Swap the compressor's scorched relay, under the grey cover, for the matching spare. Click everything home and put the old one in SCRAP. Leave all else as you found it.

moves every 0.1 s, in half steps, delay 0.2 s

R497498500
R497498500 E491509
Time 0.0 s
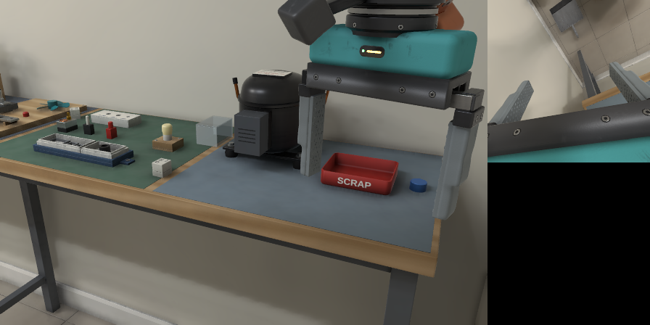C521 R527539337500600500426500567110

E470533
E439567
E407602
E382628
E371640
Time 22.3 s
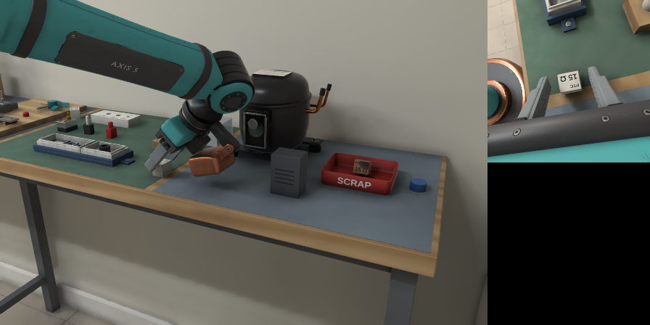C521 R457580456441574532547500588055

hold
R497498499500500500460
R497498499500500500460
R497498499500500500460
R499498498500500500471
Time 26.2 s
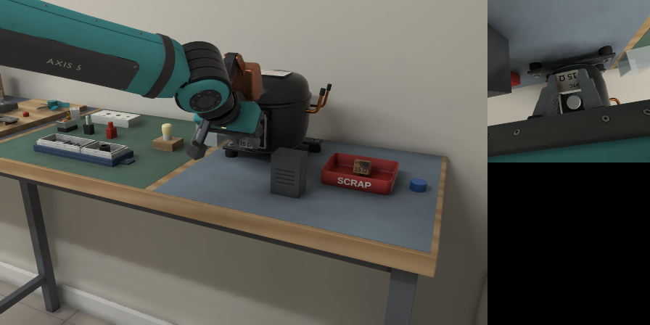C521 R502569455532567568409500542029

R503500505
R506500508
R505500511
R505498511
R503496512
R506496513
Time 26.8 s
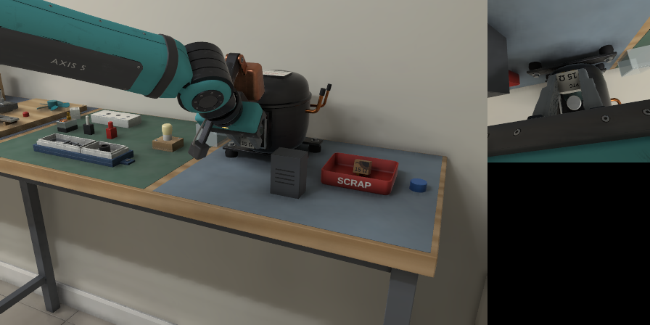C521 R503569456531567568409500542029

hold
R503498505
hold
R497498499
hold
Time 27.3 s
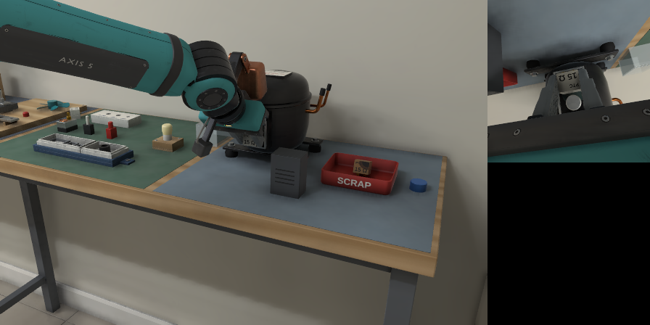C521 R504569458531567568409500542029

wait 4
R503498507
R507498515
R512500521
R515500528
R515500528
hold
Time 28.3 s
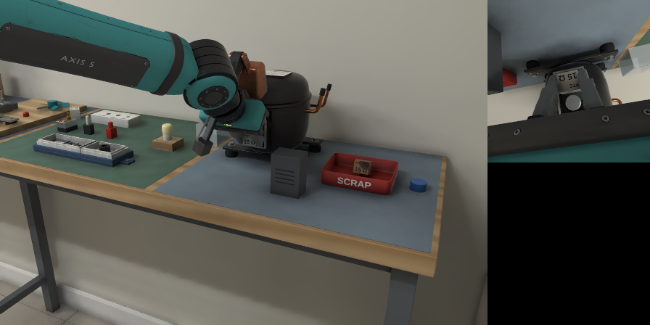C521 R504569458531568567409500542029

R510500517
R506500508
R502500499
R497500493
R497500493
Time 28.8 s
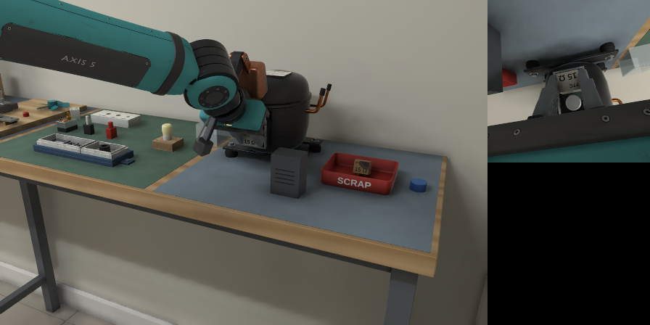C521 R504569458531567567409500542029

R497500495500500500500
R497500495
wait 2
R498500496
R499500498500500500521
hold
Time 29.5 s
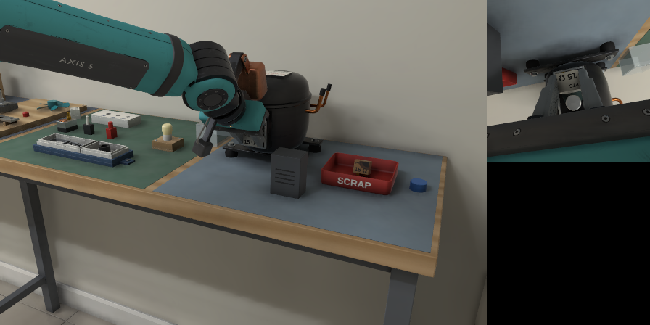C521 R504569458531567568409500542029

hold
hold
R497496495
R487492473
R476486447
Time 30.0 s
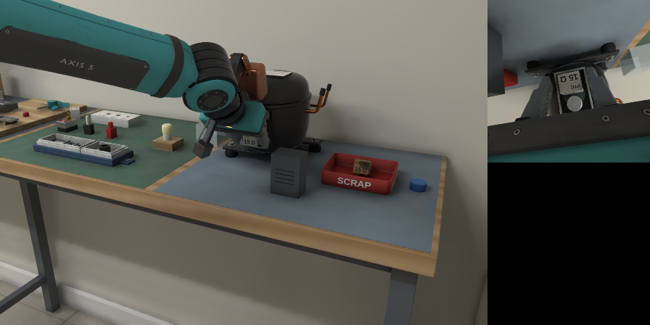C521 R504570458531567568409500542050

R461478417
R456472395502500499532
R479474384
R513478381504500498500
R556488393
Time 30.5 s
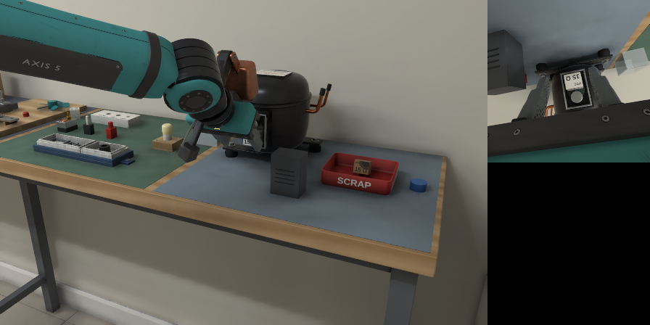C521 R498567445531566568409500542066

R582494405
R586498425502502499500
R576500441
R549500462
R524498480
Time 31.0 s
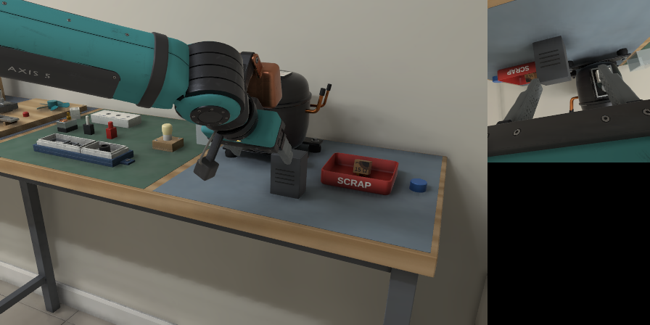C521 R510565426532565569409500542082

hold
hold
hold
R506520517500500500496
R513542532
R520560548
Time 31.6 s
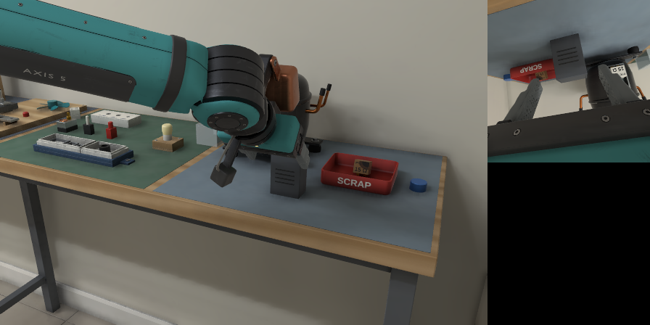C521 R514565422532564569410500543082

R522560552
R520548548
R517534545
R517524541
R515516537
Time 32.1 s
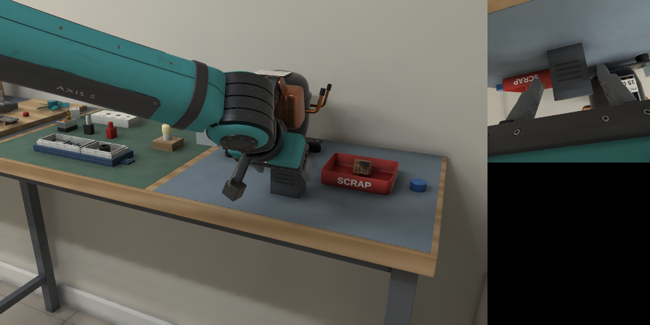C521 R519575431532565569410500543078

R510510526
hold
hold
hold
R498496501499500498460
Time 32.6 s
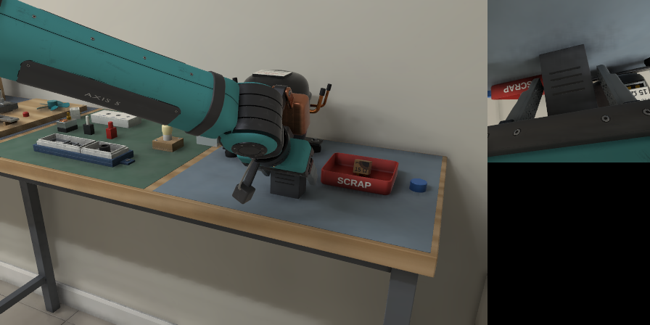C521 R521579437532565569410500543078

R498498501500500500460
R498498501500500500460
R497498499500500500460
R497498499500500500490
R497498499500500500490
R497498499500500500490
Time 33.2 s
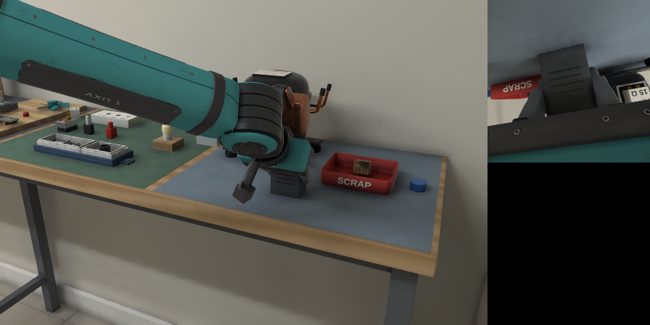C521 R521579437532565569410500543054

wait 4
R496472500
R488448503
R465432514
R435436526
R408456539
R397472544
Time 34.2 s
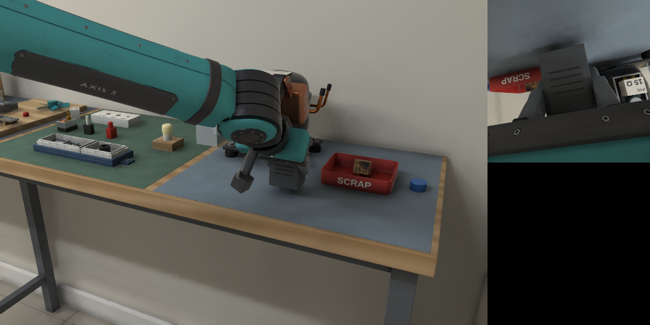C521 R520573437532565569410500543054

R407486546
R427490546500498500500
R457494545
R483496543
R497498532
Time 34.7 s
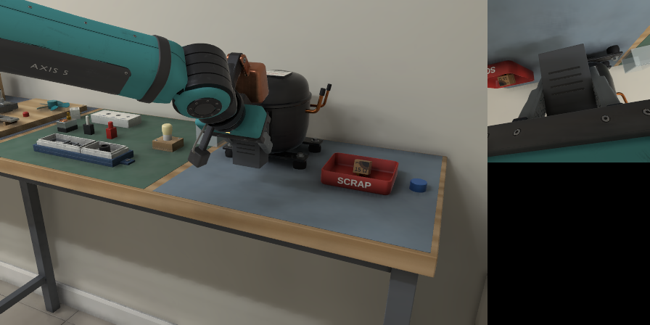C521 R503567446533565569410500543054

hold
hold
hold
hold
hold
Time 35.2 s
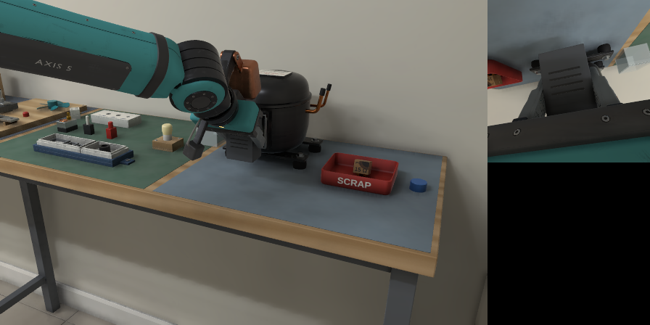C521 R501567452532565569409500542054

R506498513
R513498527
R517498536
R516498534
R510498526
R507496521
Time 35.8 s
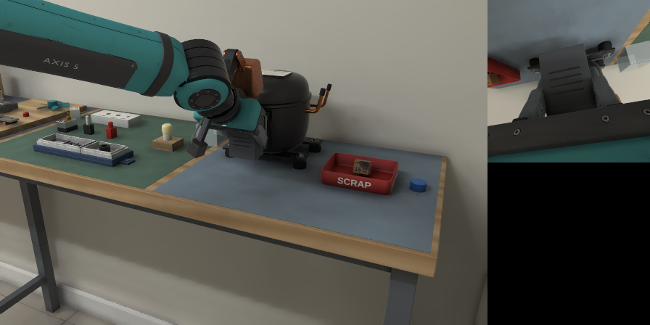C521 R502567455532565569409500542054

hold
hold
hold
hold
R501498506
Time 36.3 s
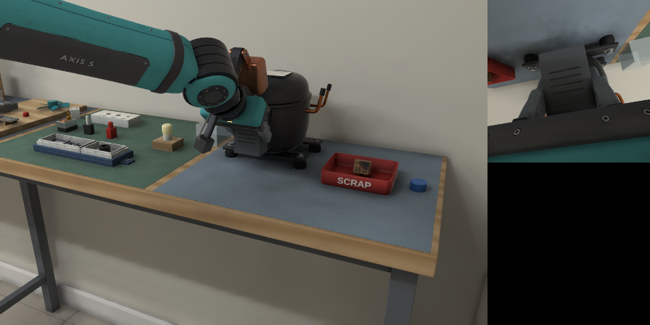C521 R504567459532565569409500542054

R503498512
R506498517
R510498522
R510498522
hold
R506498513
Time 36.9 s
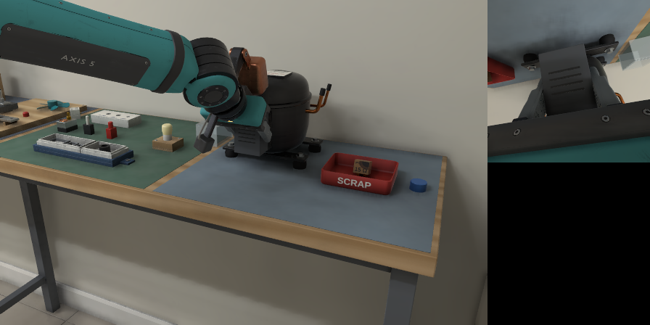C521 R504567460532565569409500542054

R502498504
R498498496
R496498491
R495498489
hold
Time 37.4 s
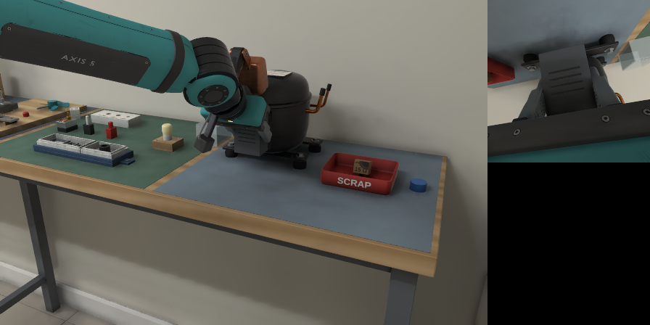C521 R504567460532565569409500542054

hold
R496498495
R496498497500500500526
hold
hold
hold
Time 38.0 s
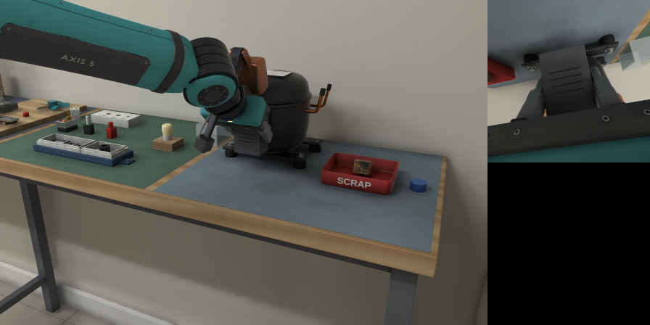C521 R504567459532565569409500542069

R498496496
R492488482
R482476462502500499530
R472462445
R467450434
R464442428
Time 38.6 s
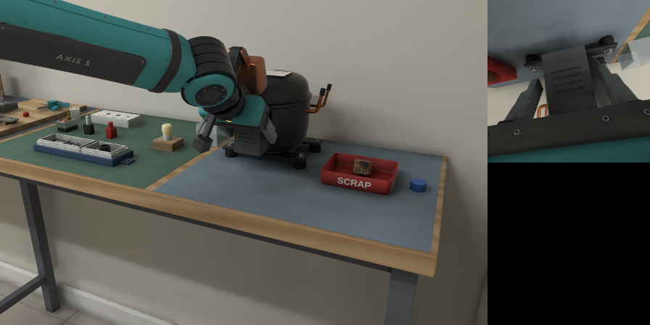C521 R503566457532565569409500542081

R466438427
R470444437
R476454449
R483470468
hold
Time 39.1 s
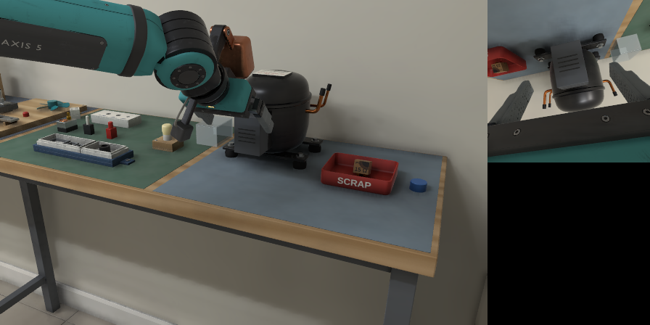C521 R497555443532564570409500542110

hold
hold
hold
hold
hold
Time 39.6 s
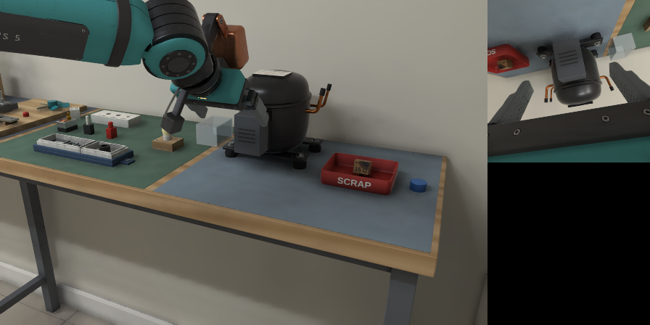C521 R495552440532564569409500542110

hold
hold
hold
hold
hold
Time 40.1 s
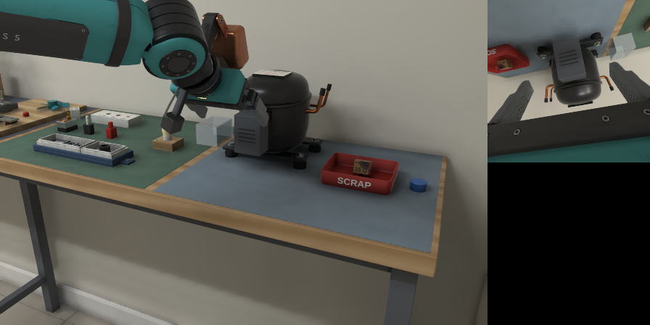C521 R495552440532564569409500542110

done
